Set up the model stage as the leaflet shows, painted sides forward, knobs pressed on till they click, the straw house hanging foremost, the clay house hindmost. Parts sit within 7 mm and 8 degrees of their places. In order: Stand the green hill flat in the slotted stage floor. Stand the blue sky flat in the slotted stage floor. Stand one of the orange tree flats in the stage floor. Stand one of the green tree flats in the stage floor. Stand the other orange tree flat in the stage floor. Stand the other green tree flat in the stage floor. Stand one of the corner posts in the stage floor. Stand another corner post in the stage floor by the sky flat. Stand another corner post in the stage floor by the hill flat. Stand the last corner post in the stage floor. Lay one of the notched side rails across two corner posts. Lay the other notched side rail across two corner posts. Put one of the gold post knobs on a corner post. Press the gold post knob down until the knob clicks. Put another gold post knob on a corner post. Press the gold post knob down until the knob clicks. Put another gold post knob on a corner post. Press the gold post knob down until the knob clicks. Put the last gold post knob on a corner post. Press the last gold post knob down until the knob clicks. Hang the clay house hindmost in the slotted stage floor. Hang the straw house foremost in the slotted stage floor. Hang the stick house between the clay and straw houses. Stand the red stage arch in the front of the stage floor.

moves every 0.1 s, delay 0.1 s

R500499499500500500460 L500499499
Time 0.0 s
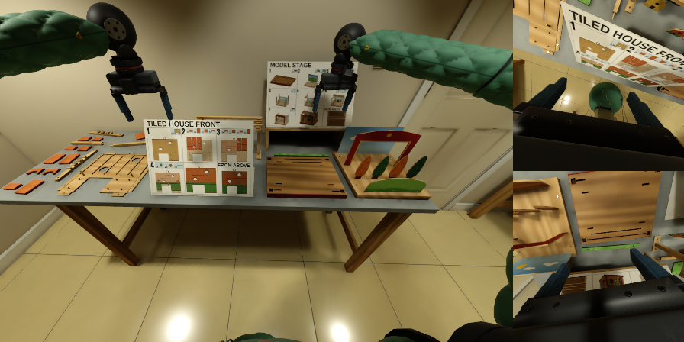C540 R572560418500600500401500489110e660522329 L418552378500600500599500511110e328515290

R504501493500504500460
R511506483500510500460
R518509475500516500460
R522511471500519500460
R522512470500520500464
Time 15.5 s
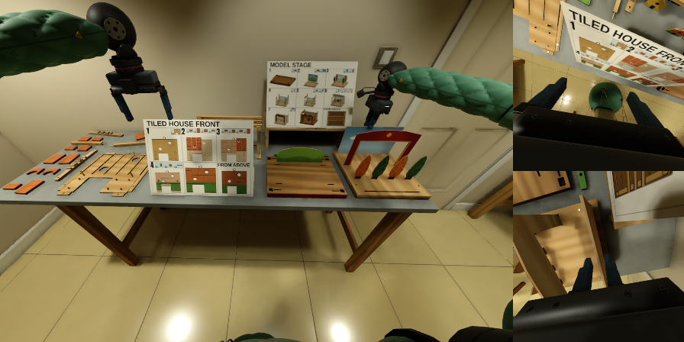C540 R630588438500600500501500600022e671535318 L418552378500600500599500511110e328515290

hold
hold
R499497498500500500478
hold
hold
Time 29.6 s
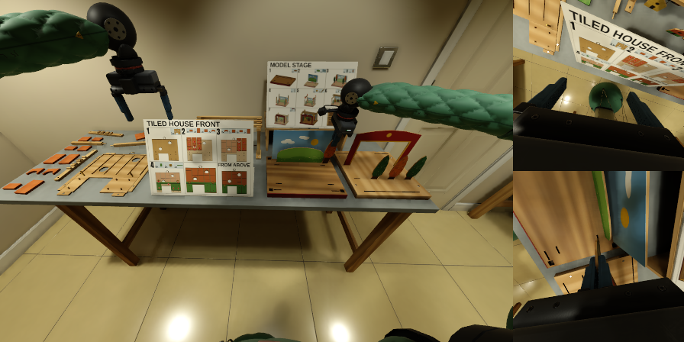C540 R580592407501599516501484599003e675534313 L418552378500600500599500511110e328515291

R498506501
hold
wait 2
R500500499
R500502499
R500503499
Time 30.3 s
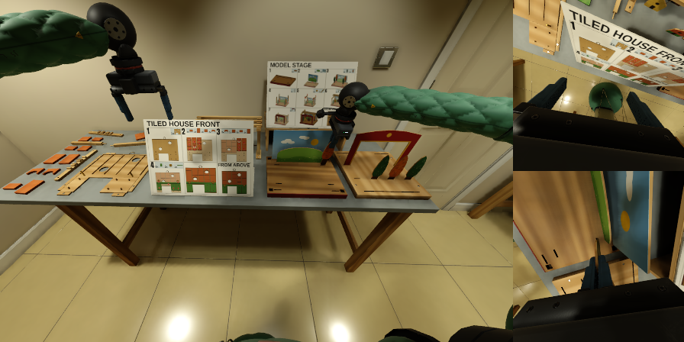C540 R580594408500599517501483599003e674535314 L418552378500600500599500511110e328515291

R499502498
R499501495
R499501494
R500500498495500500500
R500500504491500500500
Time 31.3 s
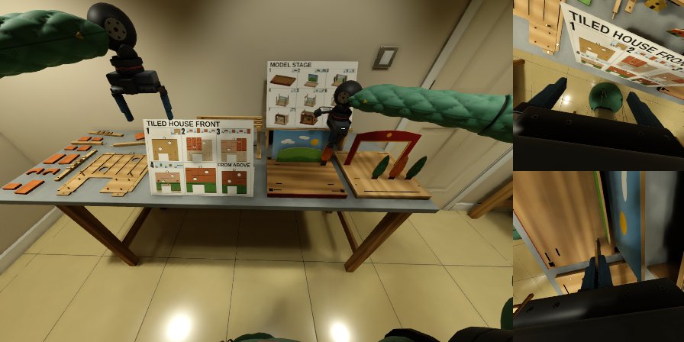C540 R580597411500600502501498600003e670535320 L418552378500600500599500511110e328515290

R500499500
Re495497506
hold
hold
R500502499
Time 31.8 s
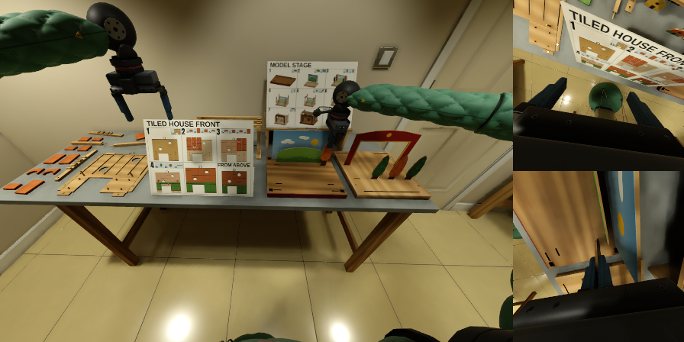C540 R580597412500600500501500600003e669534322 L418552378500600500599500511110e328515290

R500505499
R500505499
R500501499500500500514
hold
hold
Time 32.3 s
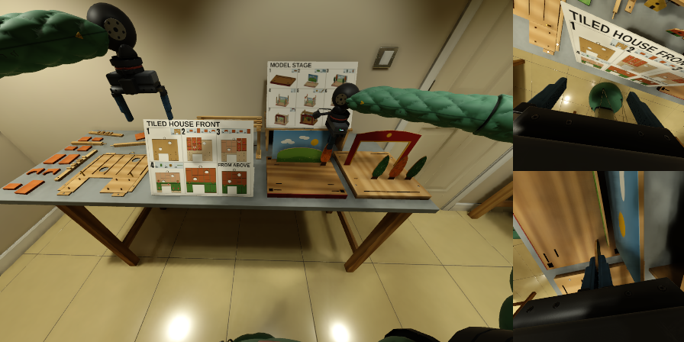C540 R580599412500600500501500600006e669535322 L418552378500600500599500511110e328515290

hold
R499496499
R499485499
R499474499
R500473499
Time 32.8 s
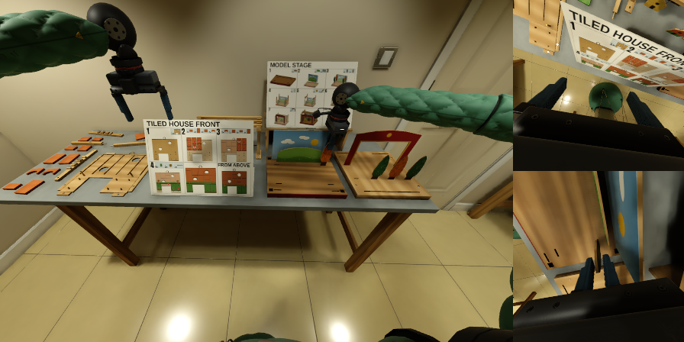C540 R580597412500600500501500600017e669534321 L418552378500600500599500511110e328515290

R500478499
R501483498
R502487498
R507492495
R513495493500500500505
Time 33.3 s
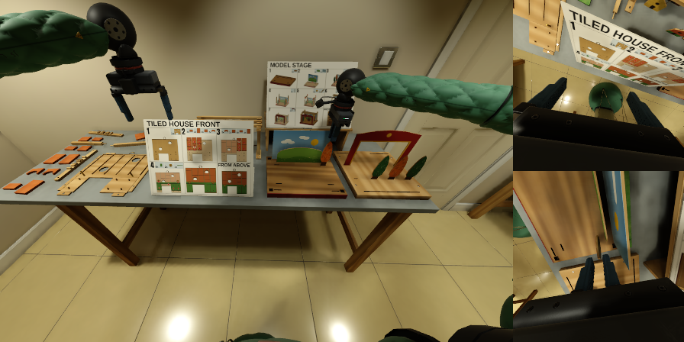C540 R580588412500600500501500600017e669532321 L418552378500600500599500511110e328515290

R523497487
R533498483e515504479
R543498478e520505470
R547498477e521506466
R549498476
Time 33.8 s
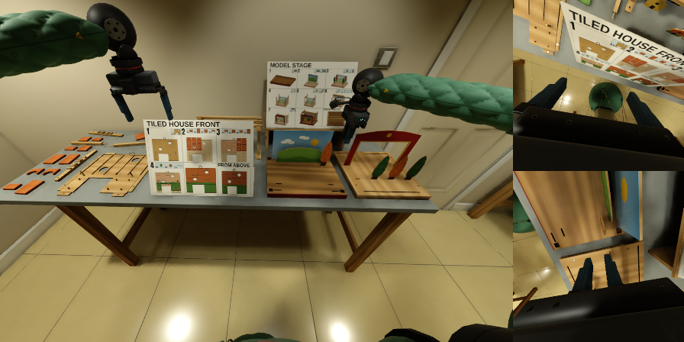C540 R594587405500600500501500600022e677534309 L418552378500600500599500511110e328515290

R549498476
R548498476
R547499476
R542498478
R535498482
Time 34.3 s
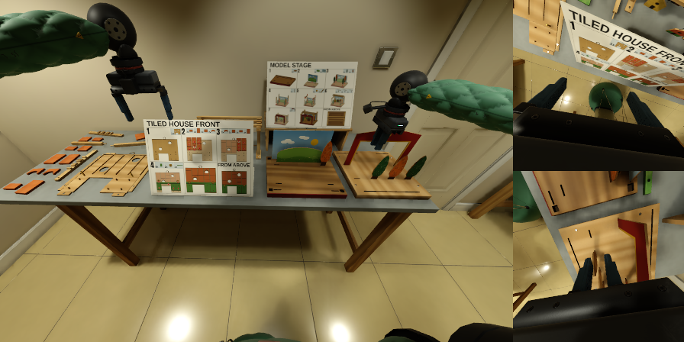C540 R619586394500600500501500600022e688540288 L418552378500600500599500511110e328515291

R519498490
R507498496
hold
R499498499
R499500498
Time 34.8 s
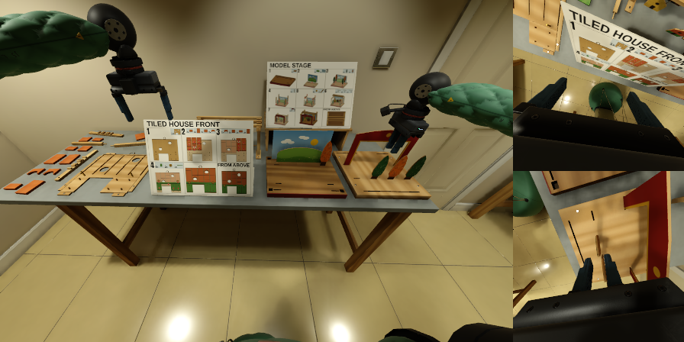C540 R629586390500600500501500600022e691542280 L417552379500600500599500511110e328515291

R500508498
R499516499
R499521499500499499500
R499523499
R499523499
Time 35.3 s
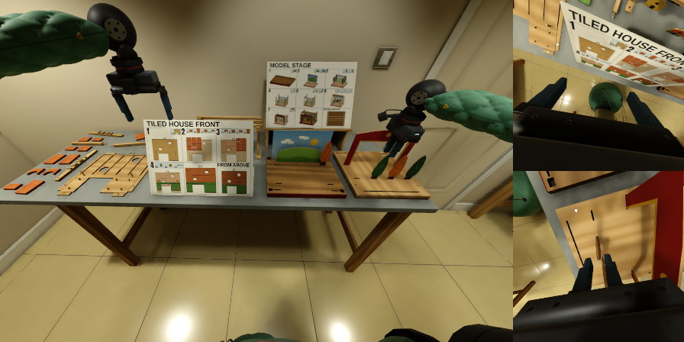C540 R629592390500600500501500600022e691543280 L417552378500600500599500511110e328515291

R499520499e498498505
R499511498e498497506
Re498498506
hold
R500498499500500500478
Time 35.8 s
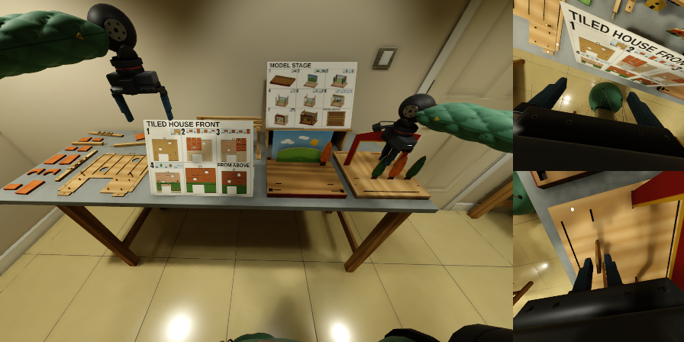C540 R629601390501600500500500600022e691544279 L417552378500600500599500511110e328515291

hold
hold
hold
R499496499
R499487499
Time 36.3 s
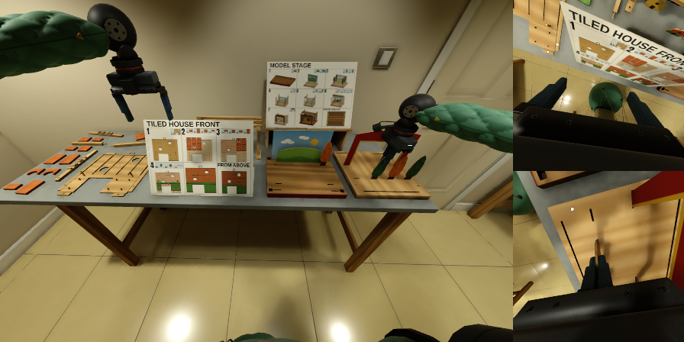C540 R629601390501600500500500600003e692544279 L417552378500600500599500511110e328515291

R498478499
R497478498
R495483497500500500500
R491489496
R485493496501500500500
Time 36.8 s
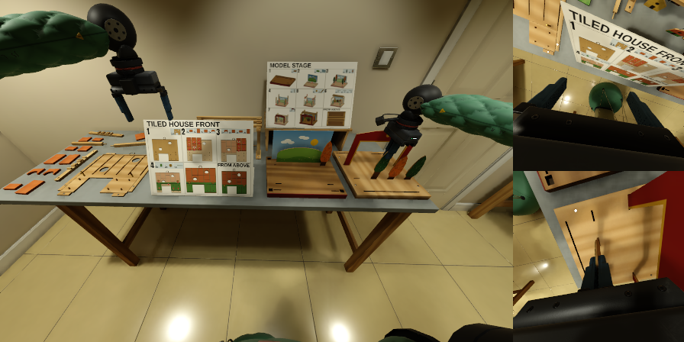C540 R628594389501600500500500600003e691543280 L417552378500600500599500511110e328515291

R475496493503500500500
R467497490504500500500
R464497489504500500500
R462496489503500500500
R461496489503500500500
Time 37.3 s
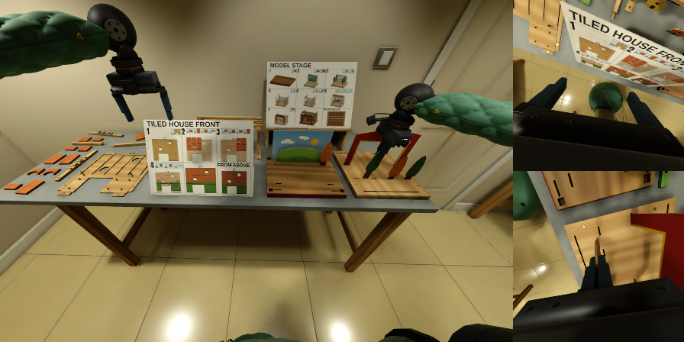C540 R616592386501600505501495600003e691542282 L417552378500600500599500511110e328515291

R462497489504500500500e494492516
R463497489504500501500
R462496488504500501500
R462497488503500500500
R463497489504500500500
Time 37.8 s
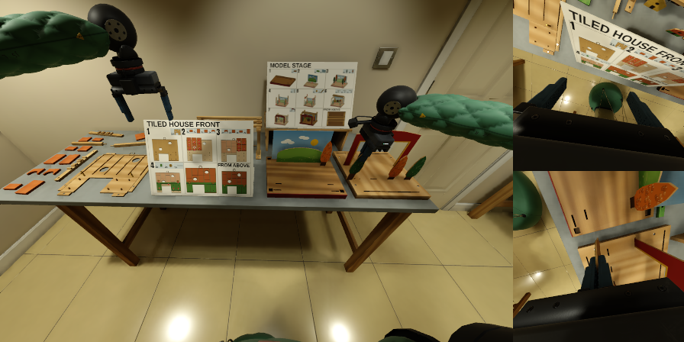C540 R597591380500599511501489599003e689540287 L418552378500600500599500511110e328515291

R467497491503500500500
R472498492503500500500
R480500494
R485503495
R492507497501500500500
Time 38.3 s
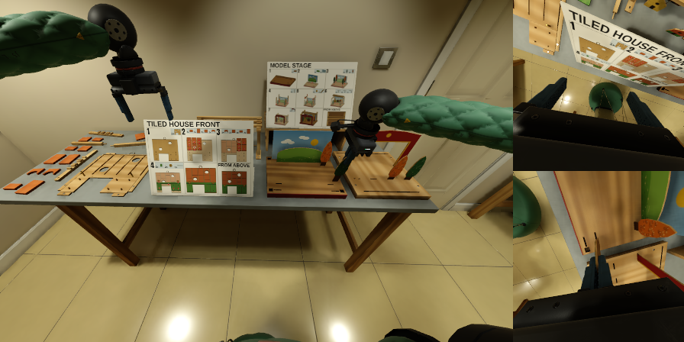C540 R582591376501599516501484599003e685538295 L418552378500600500599500511110e328515291

R496509499
R498506499
hold
hold
hold
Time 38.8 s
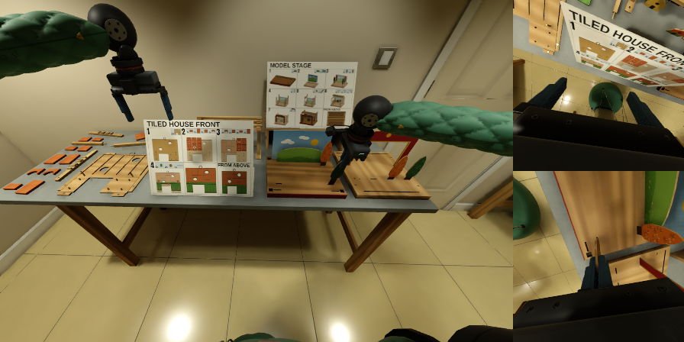C540 R579595376501599517501483599003e685539297 L418552378500600500599500511110e328515291

R499500500
R500502501e498498505
R500502500e499498504
R500501499e498498504
R499500496
R499500494
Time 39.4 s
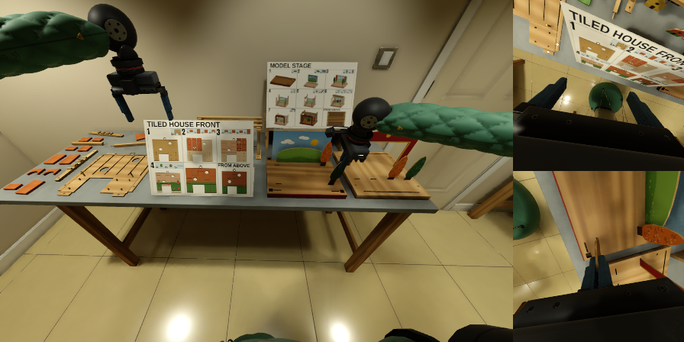C540 R580595376501599517501483599003e685538297 L418552378500600500599500511110e328515291

R499500498496500500500
R500499505491500501500
R500500509488500501500
R500500509490500500500
R500501507492500500500
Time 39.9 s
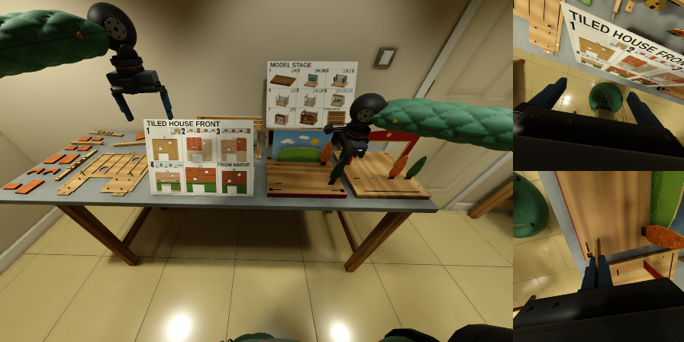C540 R580596378500600506501494600003e683537300 L418552378500600500599500511110e328515291

R499501506495500500500
hold
hold
R500498499
hold
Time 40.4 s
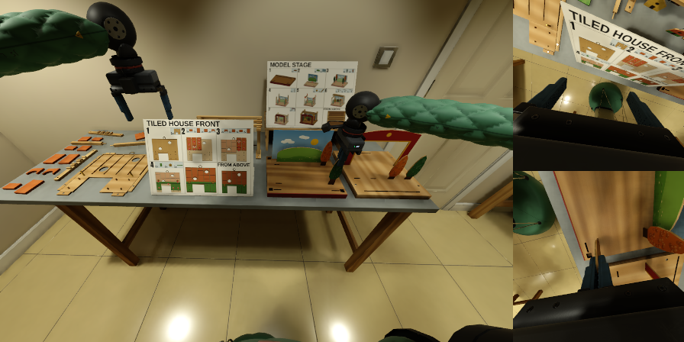C540 R580597380500600500501500600003e681537304 L418552378500600500599500511110e328515291

hold
hold
hold
R499499500
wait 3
R500502499
R500506499
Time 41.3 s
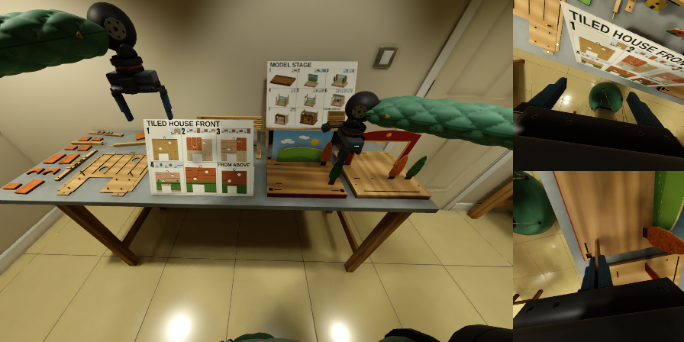C540 R579597380500600500501500600003e680537305 L418552378500600500599500511110e328515291

R500505499
R499501499500500500514
R499499499
hold
hold
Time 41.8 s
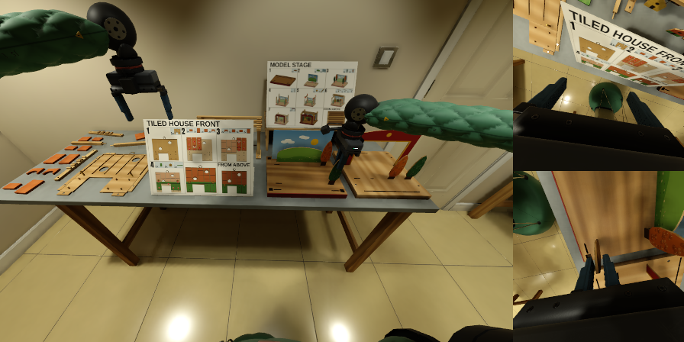C540 R580599380500600500501500600017e680537305 L418552378500600500599500511110e328515291

R500496499
R500485499
R499475499
R499473499
R499478499
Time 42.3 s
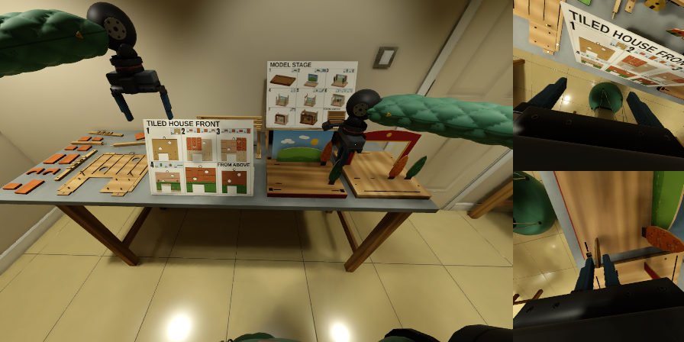C540 R580594380500600500501500600017e680536304 L418552378500600500599500511110e328515291

R501484499e497492504
R504488500e499495502
R509491500e500497499
R515496500500500500505
R527497502
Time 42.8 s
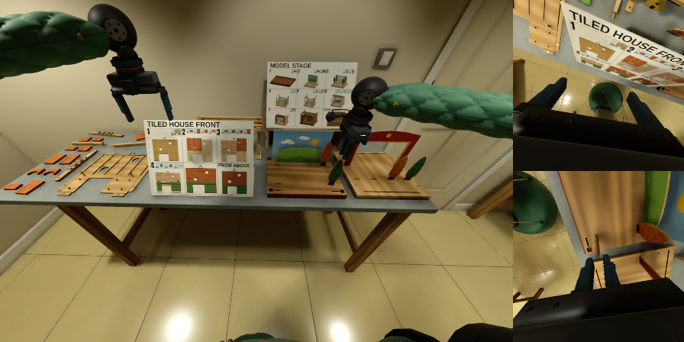C540 R581587381500600500501500600017e681534303 L418552378500600500599500511110e328515291

R540498504
R550498505
R554499505
R556498506
R555498506e509504477
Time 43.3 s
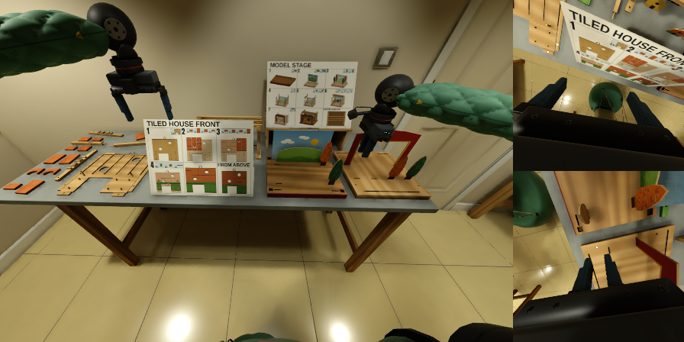C540 R602587384500600500501500600022e687539290 L418552378500600500599500511110e328515291

R555498506
R554498506
R554499506
R554498506
R548498505
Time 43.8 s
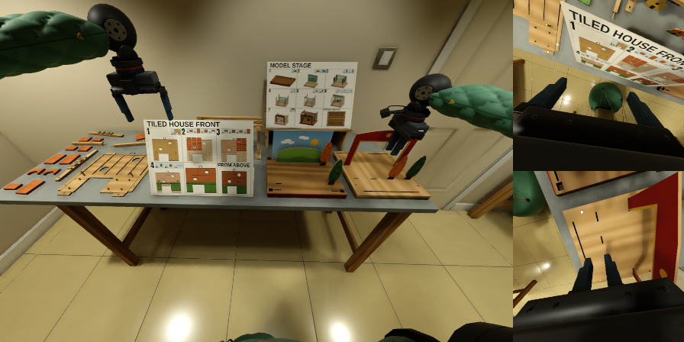C540 R631587388500600500501500600022e692543277 L418552378500600500599500511110e328515291

R541498503
R522498502
R507497500
hold
hold
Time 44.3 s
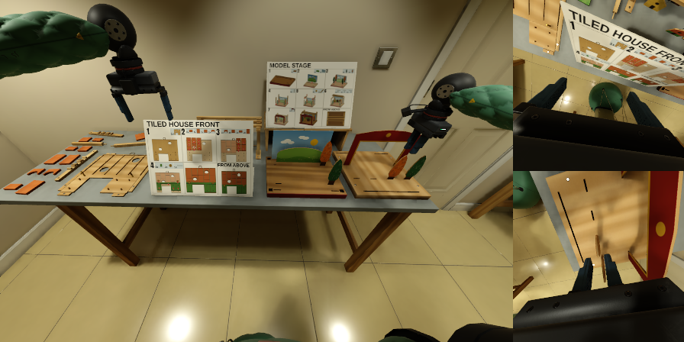C540 R647587390500600500501500600022e693544273 L417552378500600500599500511110e327515291

hold
hold
R499508499
R499517499
R499523498
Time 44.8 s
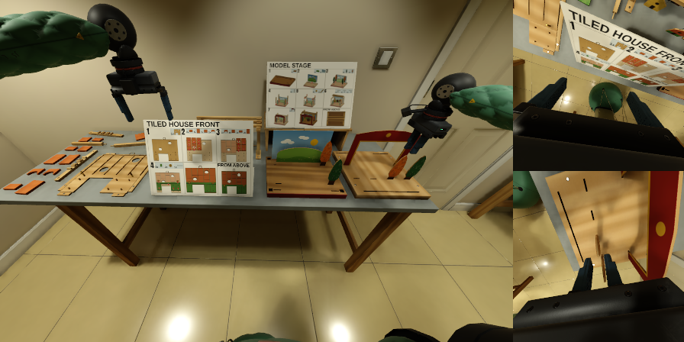C540 R647588390500600500501500600022e693545273 L417552378500600500599500511110e328515291

R500523498
R499522498
R499519499
R499511499
hold
